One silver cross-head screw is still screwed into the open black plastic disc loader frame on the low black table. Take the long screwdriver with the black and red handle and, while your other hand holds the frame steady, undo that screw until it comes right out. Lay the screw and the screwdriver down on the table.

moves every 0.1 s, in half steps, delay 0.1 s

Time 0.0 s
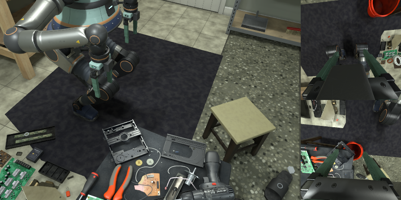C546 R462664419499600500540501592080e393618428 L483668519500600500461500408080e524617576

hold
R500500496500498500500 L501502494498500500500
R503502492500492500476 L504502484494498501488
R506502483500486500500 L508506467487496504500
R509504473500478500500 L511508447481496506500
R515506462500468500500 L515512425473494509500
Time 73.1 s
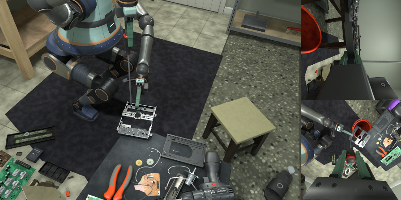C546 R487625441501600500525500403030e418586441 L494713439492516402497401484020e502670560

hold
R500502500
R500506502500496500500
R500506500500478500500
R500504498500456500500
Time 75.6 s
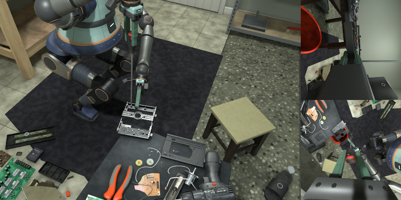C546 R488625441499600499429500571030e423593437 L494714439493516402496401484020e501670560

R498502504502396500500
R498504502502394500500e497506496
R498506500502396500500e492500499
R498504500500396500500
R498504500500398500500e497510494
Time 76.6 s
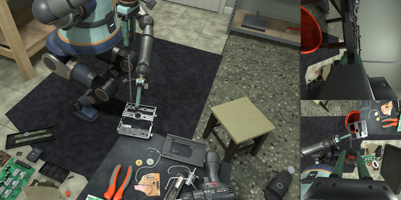C546 R487625441501600499459499409030e421594436 L494714439493516402496401484020e501670560

R500504498502438500500
hold
R500504500
hold
hold
R500498500
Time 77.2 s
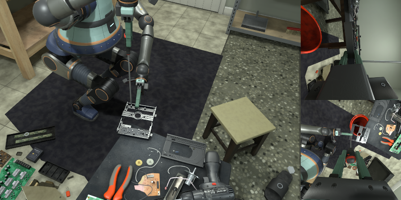C546 R487625441501600500494500400030e422595435 L494714439493516402496401484020e501670560

R500490500
R500478502
R500466500500502498500
R500462498492516499500e503468521
R500464496482532502500e500454532
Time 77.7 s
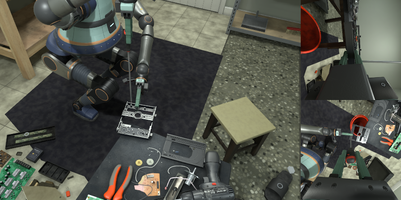C546 R486621441501600500494500400030e423594437 L494713438492516402497401484020e501670560

R498474488472550501500e498460530
R493490475466564496500e496474520
R491506463465568490500e487486508
R488516454464566485500e480496500
R481524439466560482500e475506491
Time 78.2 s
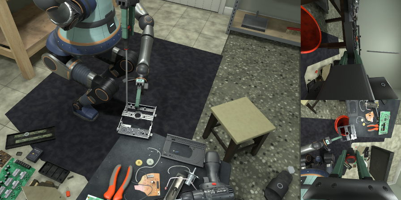C546 R485616436498597475448477418030e421585442 L494713439492516402497401484020e502670560

R478526431468554480500e471514486
R476530420472548478500e470522480
R476532416474544479500
R475534410475542477500e474546469
R475534410475540477500
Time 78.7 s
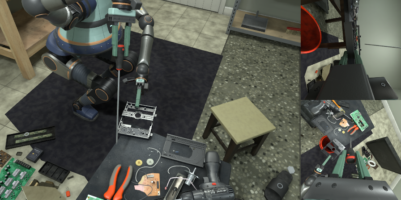C546 R479624416496586450411473462030e414590438 L494713439492516402497401484020e501670560

R473534410478536479500
R473530412482534482500e481548477
R473528412486532482500
R473526412488530484500
R473524412488528486500e494536487
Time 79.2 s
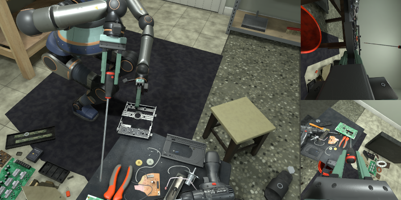C546 R472633391491577437401488499030e408603431 L494713439492516402497401484020e501670560

R473526412490528487500
R472530414490526487500
R474532418489524489500
R475552424493524495500e513528492
R479566439496520501500e521532491
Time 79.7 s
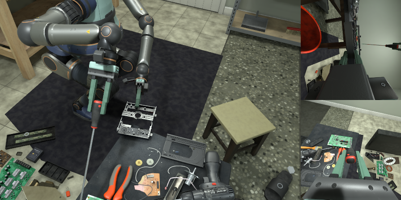C546 R465641369484572433403500524030e407611428 L494713439492516402497401484020e502670560

R484566452498516504500e523528493
R488552466498510504500e519516496
R494540481500504502500
R495540491
R495560491
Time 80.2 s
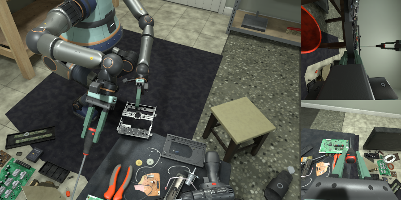C546 R459657355472570434408500538030e413617427 L494713439492516402497401484020e501670560

R493584489502502500500
R492594487
R492598487
R492598487502500498500
R494600487
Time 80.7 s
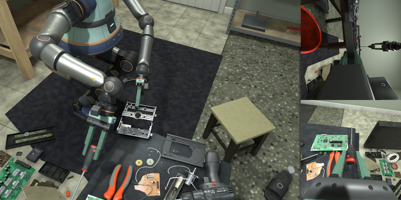C546 R457679351471570434408499539030e414624426 L494713439492516402497401484020e502670560

R494596487502502498500
R492594487
R493584489e524544503
R495568491e520540502
R495550491e518524504
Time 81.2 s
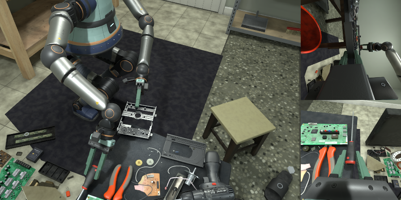C546 R455705347471570435408500540030e421634426 L494713439493516402497401484020e502670560

R497532492
R497520494
R498512498
R500508500
hold
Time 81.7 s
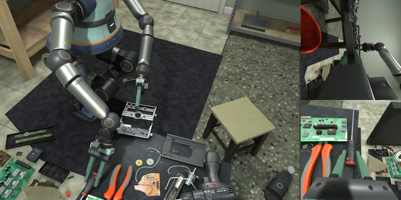C546 R454713345471570435408500540030e424638426 L494713439492516402497401484020e501670560

hold
R500508500502500500516
hold
R500502498500500500500
hold
hold
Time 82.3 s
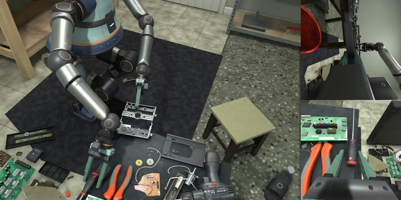C546 R454714346471571435408500540046e425639427 L494713439492516402497401484020e501670560

hold
R498500500
R500496502
R501486504
R503470508
R506460513
R508454517
